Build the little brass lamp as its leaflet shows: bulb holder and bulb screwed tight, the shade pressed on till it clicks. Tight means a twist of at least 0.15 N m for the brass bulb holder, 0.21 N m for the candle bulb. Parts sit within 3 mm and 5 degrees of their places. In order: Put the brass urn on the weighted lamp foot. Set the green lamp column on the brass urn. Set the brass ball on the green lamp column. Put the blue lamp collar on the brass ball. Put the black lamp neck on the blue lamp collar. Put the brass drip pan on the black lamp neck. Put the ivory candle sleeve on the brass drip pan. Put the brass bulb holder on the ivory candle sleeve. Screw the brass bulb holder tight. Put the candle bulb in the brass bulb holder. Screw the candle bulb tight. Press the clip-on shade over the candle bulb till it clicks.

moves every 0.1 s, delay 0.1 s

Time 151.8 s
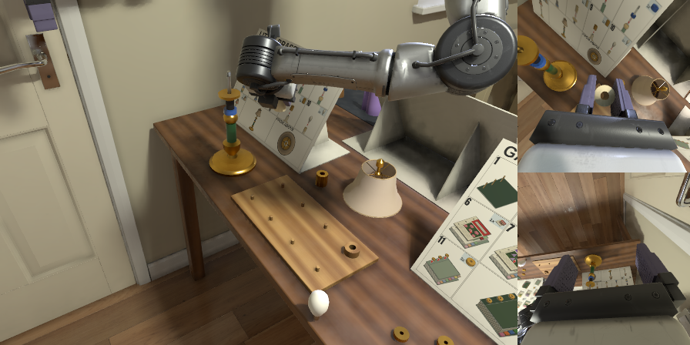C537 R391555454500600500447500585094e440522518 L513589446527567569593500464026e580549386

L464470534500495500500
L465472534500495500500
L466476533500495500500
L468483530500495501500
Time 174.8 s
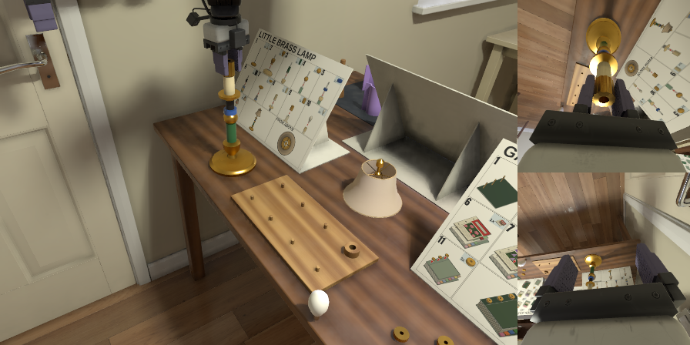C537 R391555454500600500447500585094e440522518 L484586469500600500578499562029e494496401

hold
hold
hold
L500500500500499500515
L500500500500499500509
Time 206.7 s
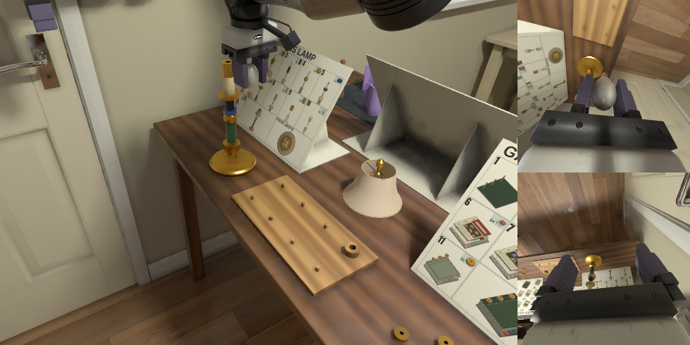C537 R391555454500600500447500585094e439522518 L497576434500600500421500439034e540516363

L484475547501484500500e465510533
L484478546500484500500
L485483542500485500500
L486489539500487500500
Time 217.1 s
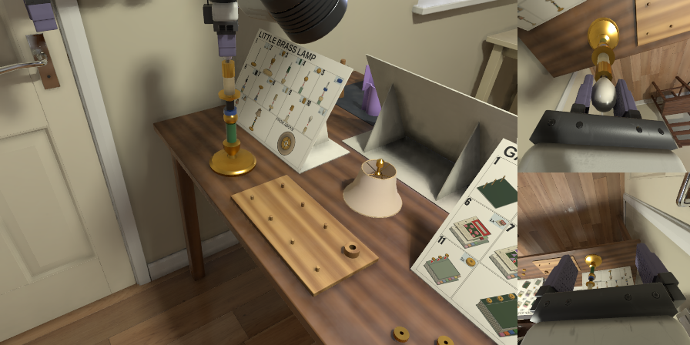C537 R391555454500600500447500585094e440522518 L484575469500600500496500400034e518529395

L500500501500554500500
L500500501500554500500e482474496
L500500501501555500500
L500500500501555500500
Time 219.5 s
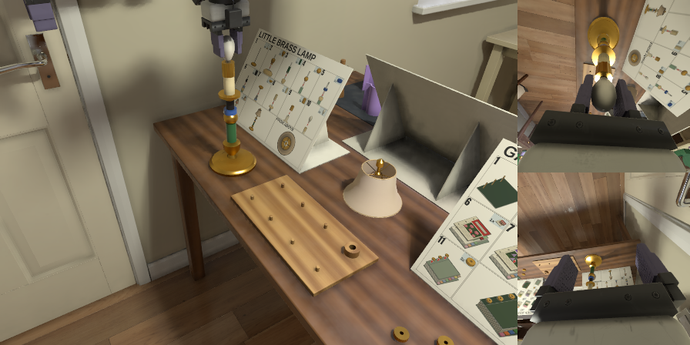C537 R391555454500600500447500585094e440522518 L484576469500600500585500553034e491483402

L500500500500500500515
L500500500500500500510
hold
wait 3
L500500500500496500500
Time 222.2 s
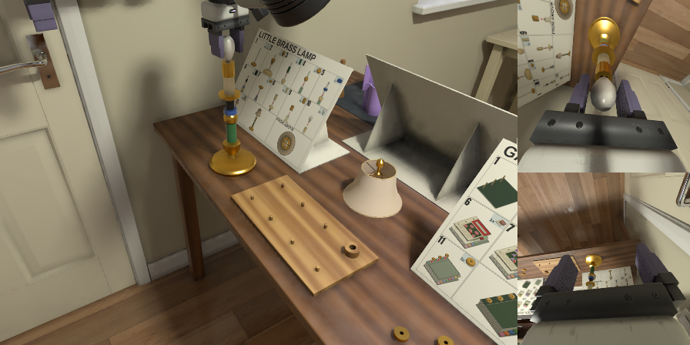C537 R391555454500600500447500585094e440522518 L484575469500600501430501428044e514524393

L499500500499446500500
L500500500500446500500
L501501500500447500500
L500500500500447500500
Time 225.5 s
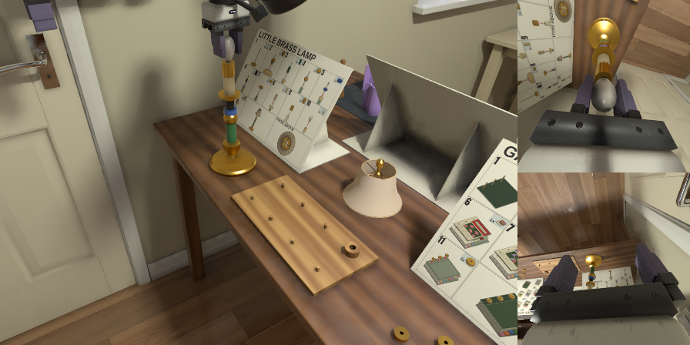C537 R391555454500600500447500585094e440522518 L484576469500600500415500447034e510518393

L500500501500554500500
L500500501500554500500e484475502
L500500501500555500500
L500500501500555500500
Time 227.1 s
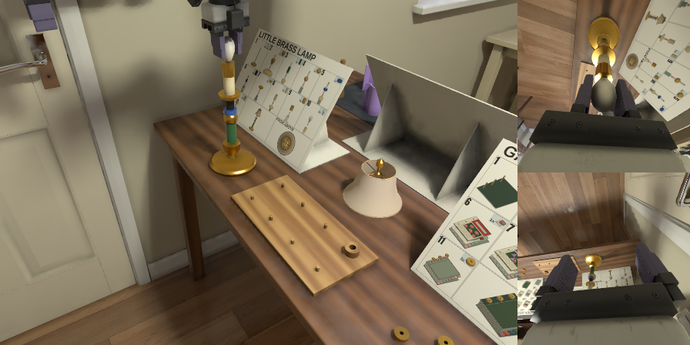C537 R391555454500600500447500585094e440522518 L484576470500600500584500555034e490482403

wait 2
L500500500500499500514
L500500500500500500510
L500500500500500500500
hold
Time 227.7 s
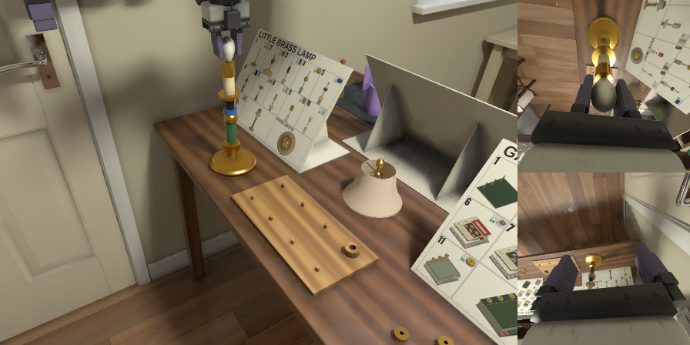C537 R391555454500600500447500585094e440522518 L484576470500600500589500545034e490481404

hold
hold
L500500500500496500500
L500500500500477500500
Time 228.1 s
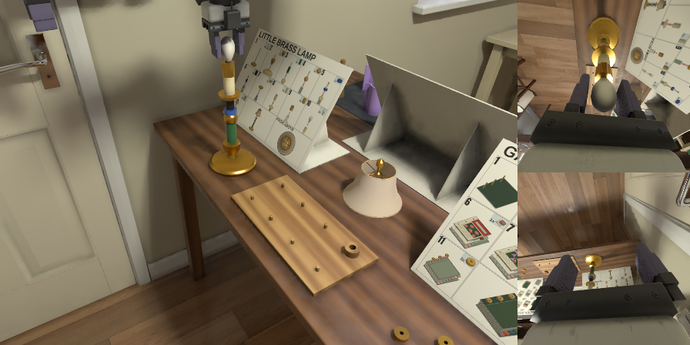C537 R391555454500600500447500585094e440522518 L484576470500600500589500545044e490481404

L500500500500457500500
L500500500500446500500
L500500500500443500500
L500500500500443500500
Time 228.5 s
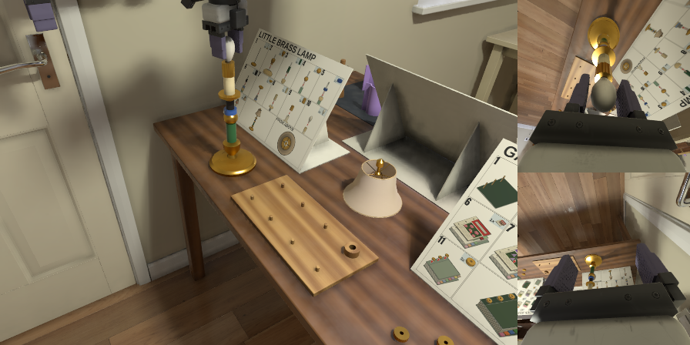C537 R391555454500600500447500585094e440522518 L484576470500600500556500583044e492486401

L501500500500443500500
L500500500500443500500e509519493
L500500500500443500500
L500500500500444500500
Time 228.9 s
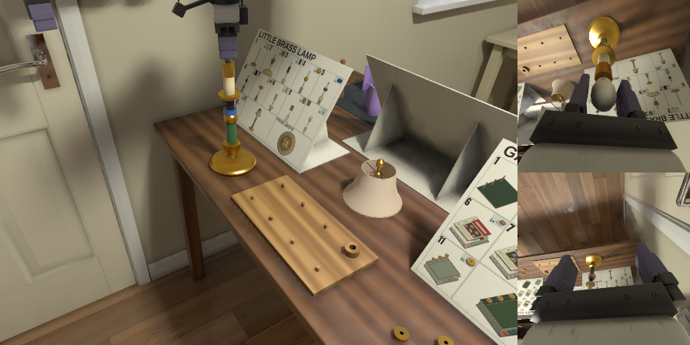C537 R391555454500600500447500585094e440522518 L484576469500600500477500597044e496495396

L500501500500444500500
L500501500500443500500
L500500500499443500500
L500500500499443500500
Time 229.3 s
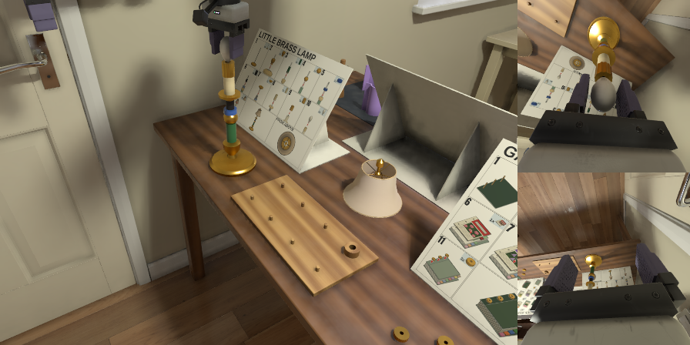C537 R391555454500600500447500585094e440522518 L484576469500600501413500550044e501504393

L500500501500443500500
L500501500500443500500
L501500500500444500500e515522500
L500500500500444500500
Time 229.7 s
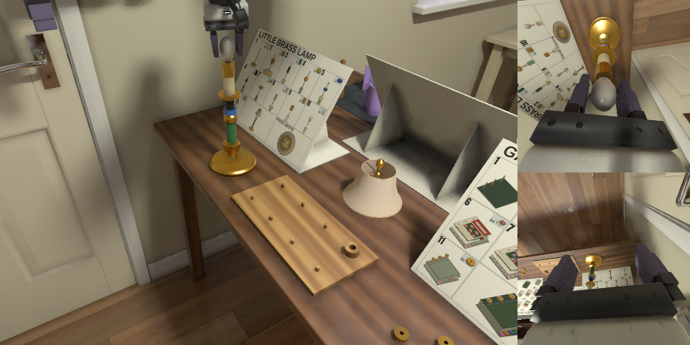C537 R391555454500600500447500585094e440522518 L484576469500600500405500470044e508515393

L500500500500443501500
L500501500500443500500
L500500501500444500500e517524506
L500500500499444500500
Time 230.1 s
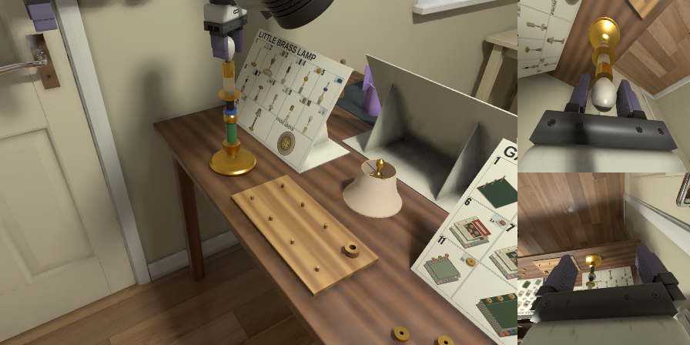C537 R391555454500600500447500585094e440522518 L484576469500600501456501410044e515525394

L500500500499443500500
L501501500500443500500e520524510
L500501500500443500500
L500500500500444500500
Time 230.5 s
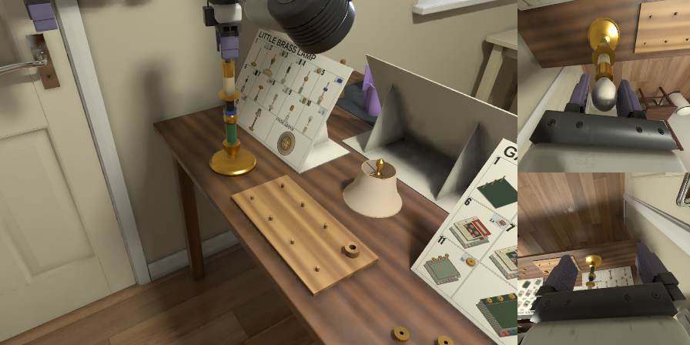C537 R391555454500600500447500585094e440522518 L484576470500600500536500407044e523535398

L500500501500447500500
L500500500500466501500
hold
L500500499500498500500
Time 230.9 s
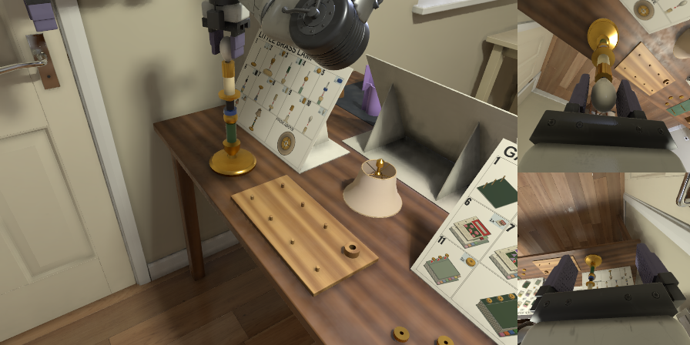C537 R391555454500600500447500585094e439522518 L484576470500600501587500451044e531544404

hold
L500500501500500500485
hold
hold
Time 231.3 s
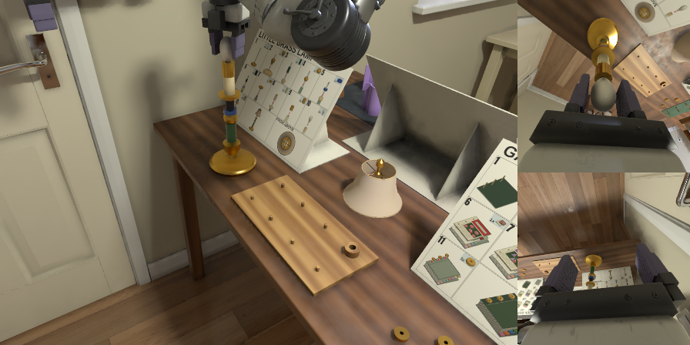C537 R391555454500600500447500585094e440522518 L484576469500600500588500453044e531544404

hold
hold
hold
L500500500
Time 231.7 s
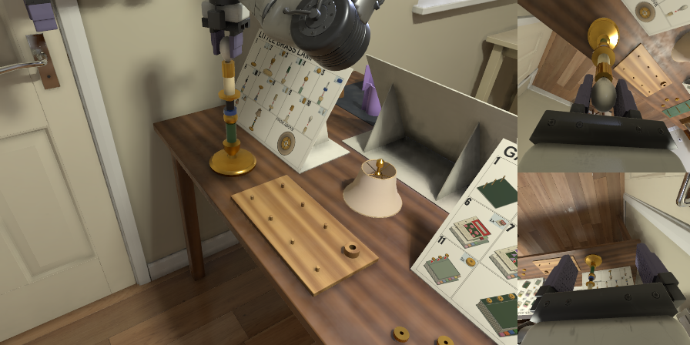C537 R391555454500600500447500585094e440522518 L484576469500600500588500453034e531544404

L500500500500500500492
L500500500500504500492
L500500500500522500500e489489491
L500500500500542500500
L500501500500552500500
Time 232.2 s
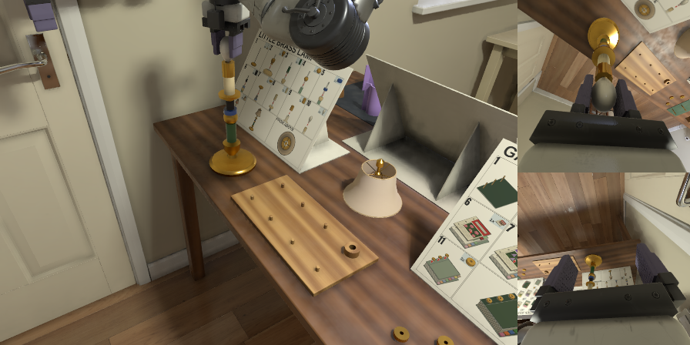C537 R391555454500600500447500585094e439522518 L484576469500600500582500443034e529542402

L500501500500554500500e479476486
L500501500500554500500
L500501500500554500500
L500501500500554500500
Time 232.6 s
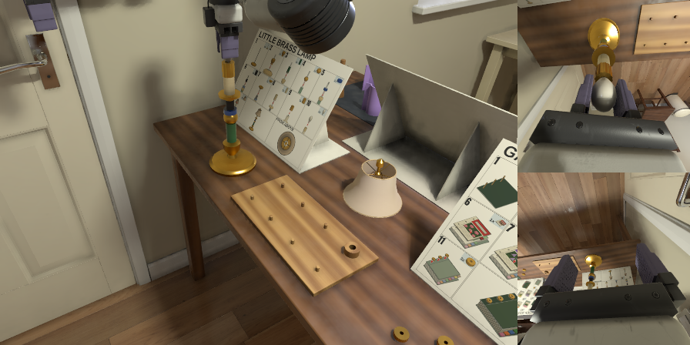C537 R391555454500600500447500585094e440522518 L484576469500600501520500402034e521533396

L500501500500554500500e481475493
L500501500500554500500
L500501501500554500500
L500501501500554501500
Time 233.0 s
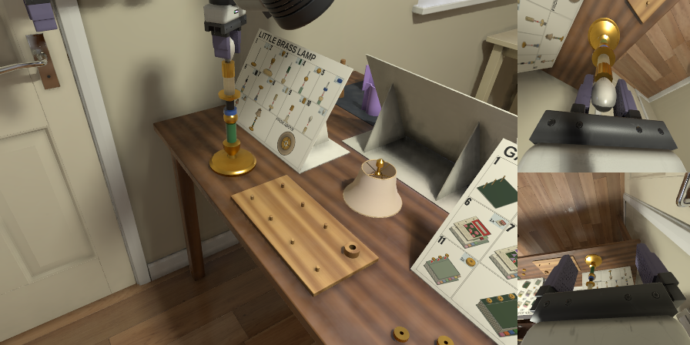C537 R391555454500600500447500585094e440522518 L484576469500600500445500416034e513523393

L500501501500554500500
L500501501500554500500e483475500
L500501501500554500500
L500502501500554500500
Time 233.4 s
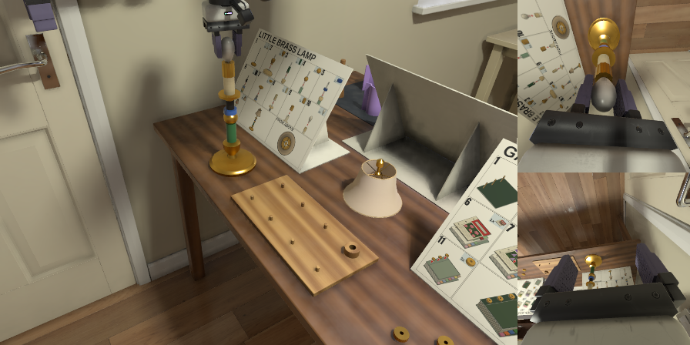C537 R391555454500600500447500585094e440522518 L484576469500600500402500479034e507513393

L500502501500554500500
L500502501500554500500
L500502501500554500500
L500502501500554500500e487477507
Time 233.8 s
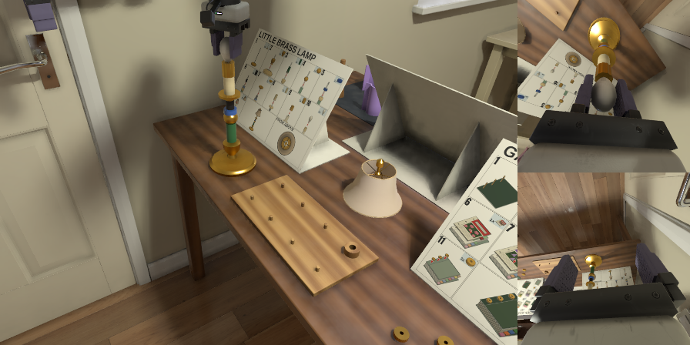C537 R391555454500600500447500585094e439522518 L484576469500600500416500554034e501504394

L500502500500554500500
L500502500500555500500
L500502500500553500500
L500502500500547500500
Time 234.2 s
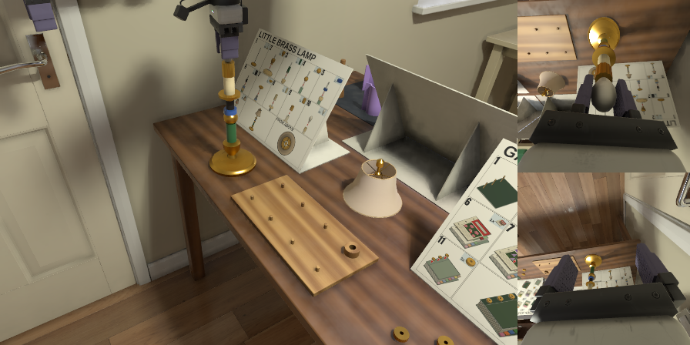C537 R391555454500600500447500585094e440522518 L484576469500600500478500597034e496494397

L500502500500538500500
L500502500500523500500
hold
hold
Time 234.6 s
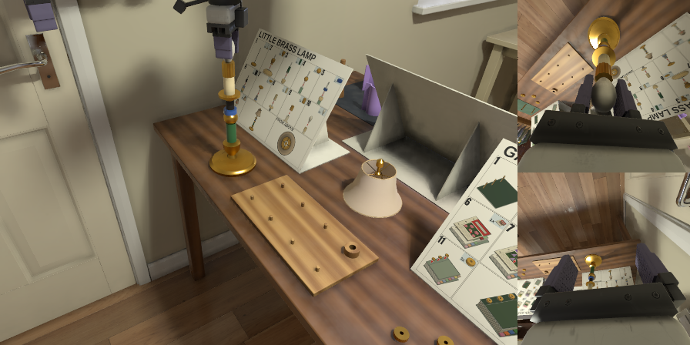C537 R391555454500600500447500585094e440522518 L484576469500600500529500596034e493489399

hold
L500502500500501500514
hold
hold
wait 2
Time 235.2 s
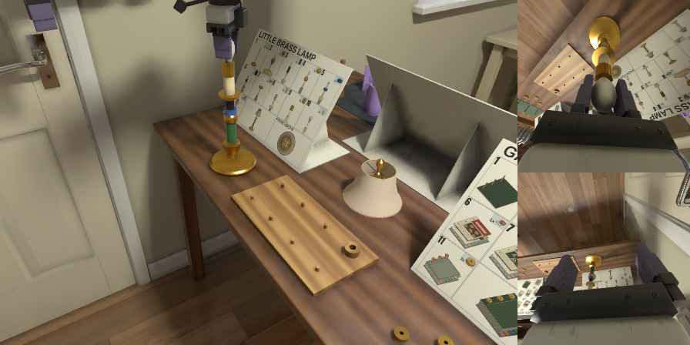C537 R391555454500600500447500585094e440522518 L484577469500600500531500595035e493489399

hold
L500492501
L500479501
L504468498500498501500
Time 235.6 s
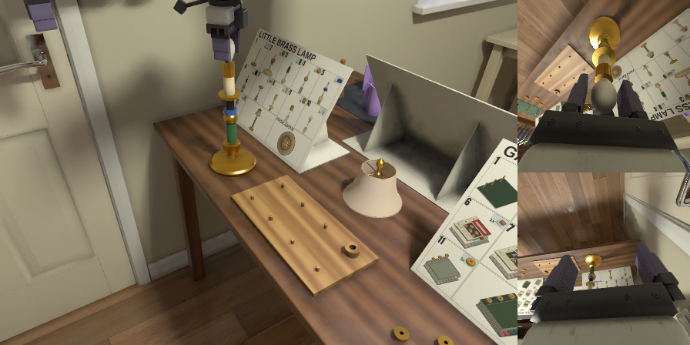C537 R391555454500600500447500585094e439522518 L484576469501600500531500595048e493489399

L510462495500496500500
L523468490500491500500
L538483483500486500500
L549497479500482500500
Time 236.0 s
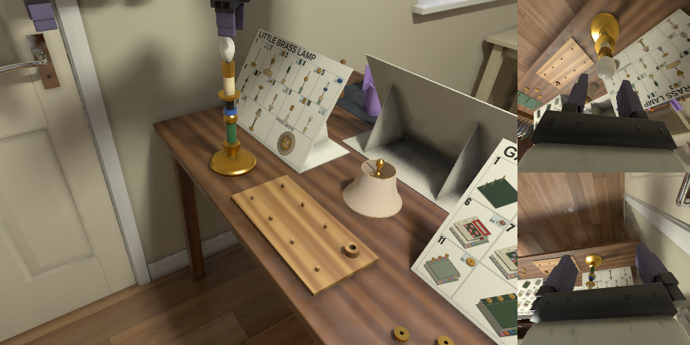C537 R390555454500600500447500585094e440522518 L489562468500600500525500597048e494480394

L551504478500480499500
L549510479500480499500
L547517480500480500500
L545524481500481500500
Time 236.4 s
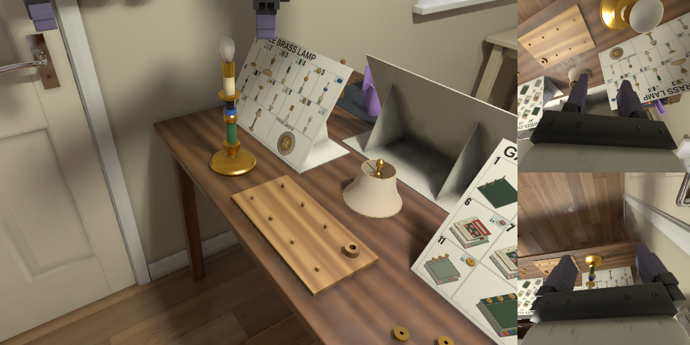C537 R391555454500600500447500585094e440522518 L509563459500600500498500600048e501485384

L543530482500481499500
L541534483500481499500e541548478
L540536483500480500500e560558474
L541536483499480500500e579561472
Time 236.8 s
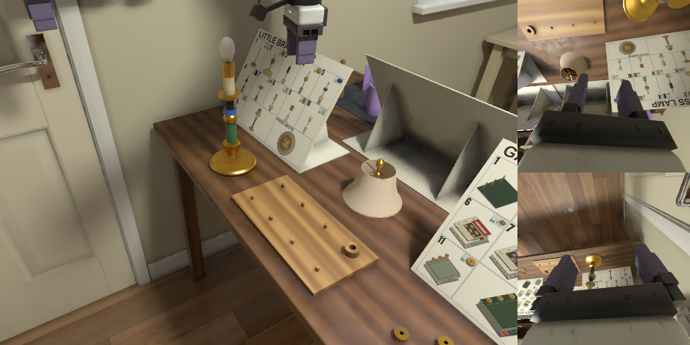C537 R391555454500600500447500585094e440522518 L527574451500600501470499596048e514502375

L542536482499480500500e590553476
L541536482500481500500e588538482
L541536482500481500500e584527487
L541536482500481500500e573516491
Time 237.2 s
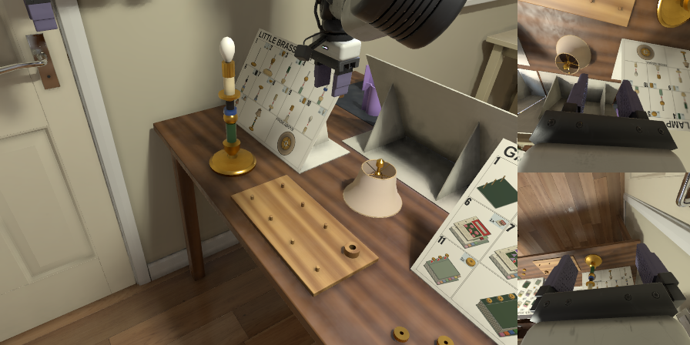C537 R391555454500600500447500585094e440522518 L544589444500600500444500583048e549523365

L541536482500481500500
L540536482500480501500
L540535482500480501500
L536535485500483500500
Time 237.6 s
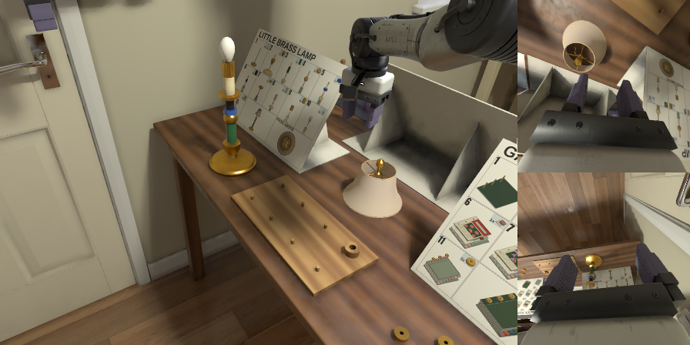C537 R391555454500600500447500585094e439522518 L561605437500600500423500564048e575528362

L527535488500487500500
L515530493500492500500
L507520497
L502510499500499500500
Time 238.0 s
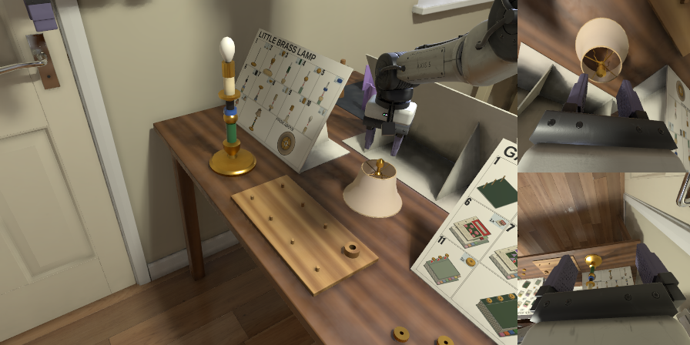C537 R391555454500600500447500585094e439522518 L573619432500600500412500548048e587529364

L500505500
hold
hold
hold
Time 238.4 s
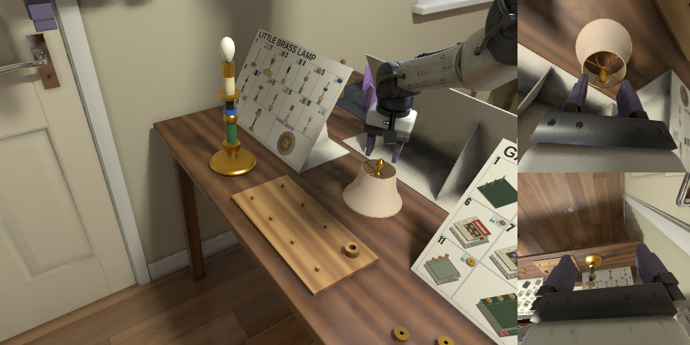C537 R391555454500600500447500585094e439522518 L573622432500600500412500547048e587530365

hold
L500508500500500500480
L500517500
L500520501
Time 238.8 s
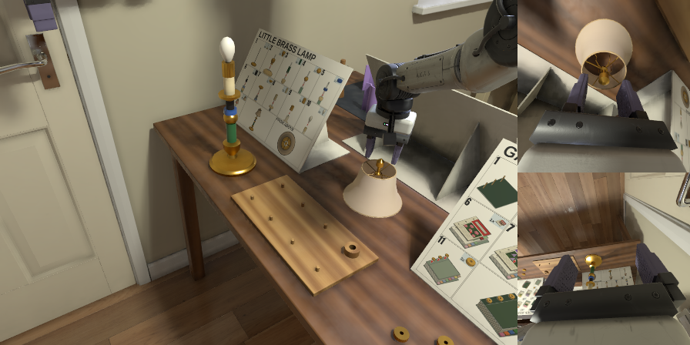C537 R391555454500600500447500585094e439522518 L574624432500600500412500547048e587531365

L499516501
L500509500
L500503500
hold
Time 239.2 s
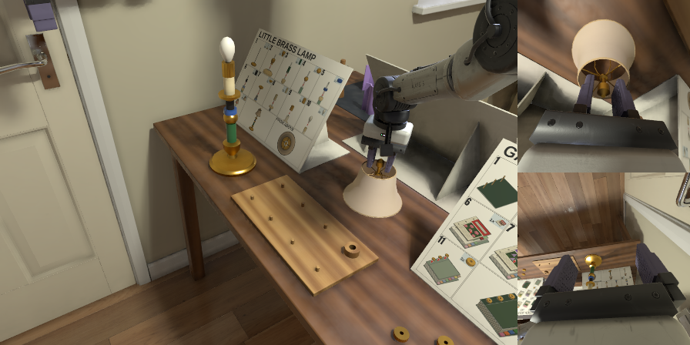C537 R391555454500600500447500585094e439522518 L573630432500600500412500547028e586534368

hold
hold
hold
L500500500500500500484
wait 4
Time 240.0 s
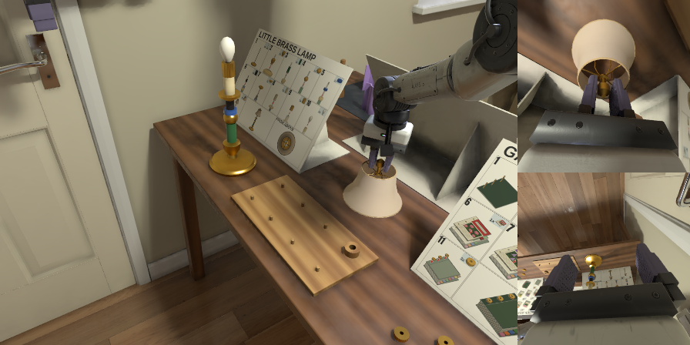C537 R391555454500600500447500585094e439522518 L573630432500600500412500547018e586534368

hold
L500494500e497497497
L500482500500500500492
L493470497
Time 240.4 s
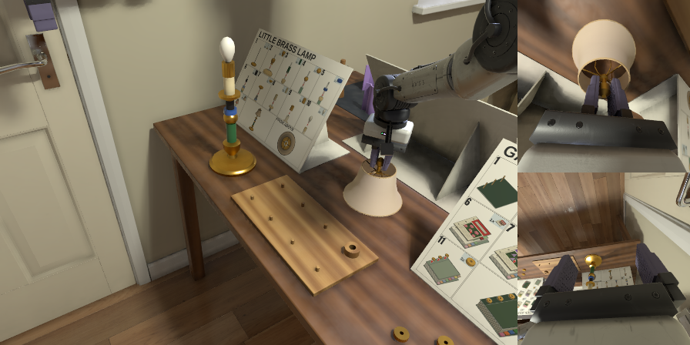C537 R391555454500600500447500585094e439522518 L573628432500600500412500547017e586533368

L484463492500499500500
L473462488500498500500
L466462485500497500500
L462464484500497500500
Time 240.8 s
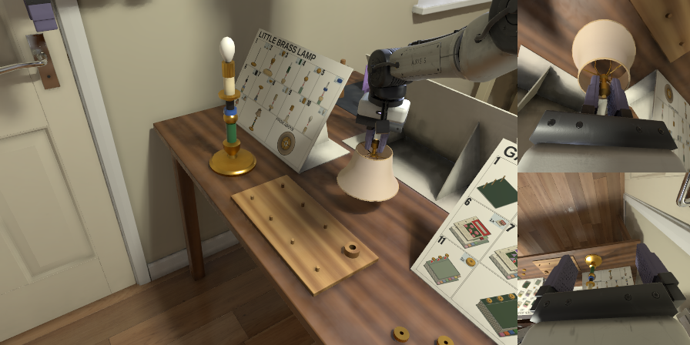C537 R391555454500600500447500585094e440522518 L566613429500600500411500545017e585526362

L461464483500497500500
L460464483e482477486
L461464483500498500500e482476486
L461464484500497500500
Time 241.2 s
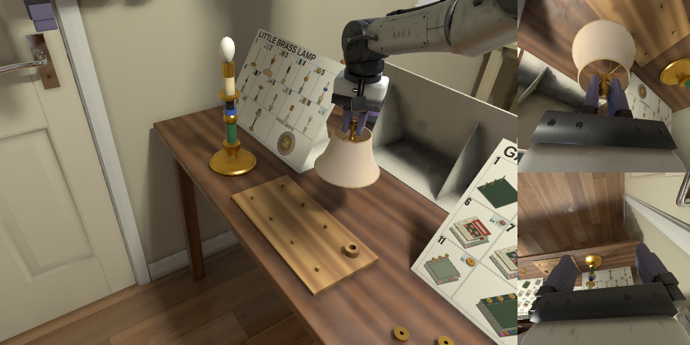C537 R391555454500600500447500585094e440522518 L550597422500600500409500542017e580517355

L461463486500497500500
L461462491500497500500
L462460498500497500500
L465459507500497500500
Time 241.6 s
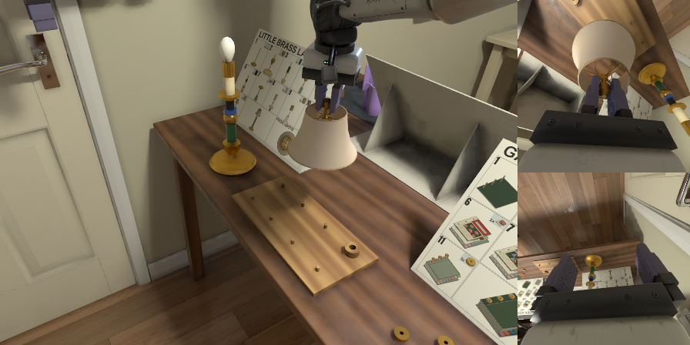C537 R391555454500600500447500585094e440522518 L534582416500600500408500538017e573507350

L468459516500497500500
L471460523500497500500
L474461528500497500500
L475461531500497500500e449494514
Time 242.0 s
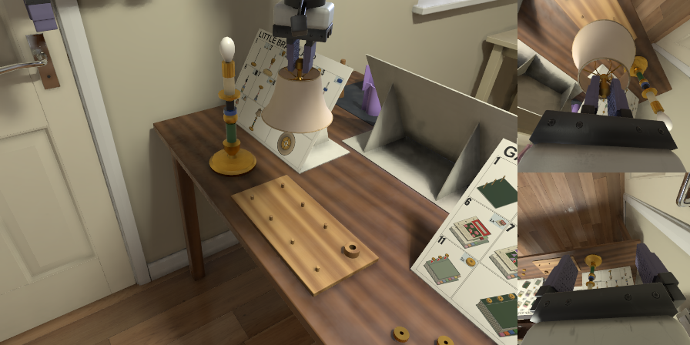C537 R391555454500600500447500585094e439522518 L521565423500600500406500534017e558504351

L475461532500498500500
L475462531500498500500
L476463531500497500500
L476466532500497500500
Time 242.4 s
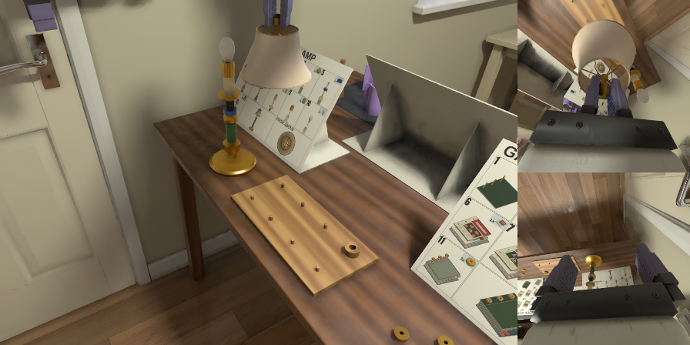C537 R391555454500600500447500585094e440522518 L510548436500600500405500531017e537501357

L475472532500497500500
L476480531
L477488529500498500500
L479494527
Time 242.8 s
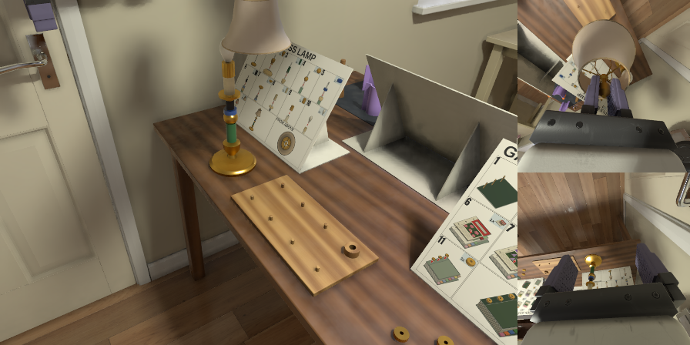C537 R391555454500600500447500585094e440522518 L500538449500600500404500527017e519497368

L480497525500498500500
L481499524
L482500523501498501500
L482500523
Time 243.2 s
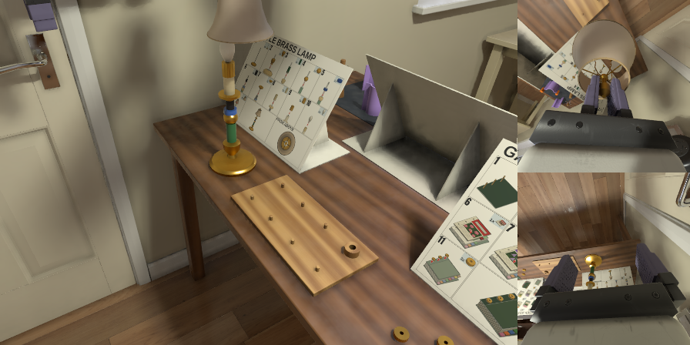C537 R391555454500600500447500585094e440522518 L492537460501600500403501525017e508497379

L482500523500499500500
L485501520500499500500
L490504513
L495506506
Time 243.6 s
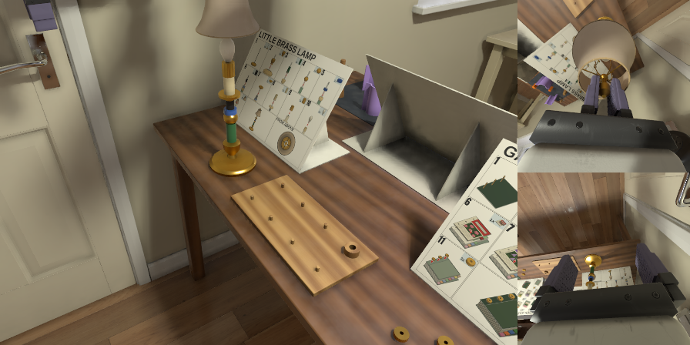C537 R390555454500600500447500585094e440522518 L485537468500600500403500523017e502498388

L498505502
hold
hold
hold
L500510500
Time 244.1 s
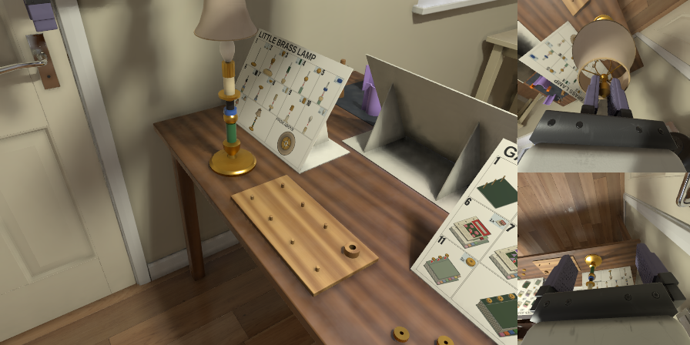C537 R391555454500600500447500585094e440522518 L484539469500600500403500523017e501499389

L500521501
L501529501
L501531500
L500532499
